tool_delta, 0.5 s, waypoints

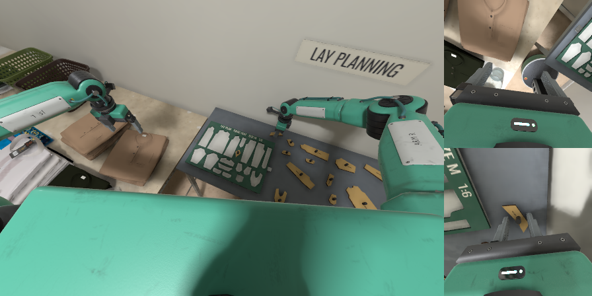R 332 724 544, -1 100 1, 40 -1 92, 38. L -405 496 391, 0 100 0, 100 0 -7, 110. Base. Camera 746, 0 86 52, 100 0 0

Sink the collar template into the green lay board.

R500500500500500500462 L500500500 B500500500
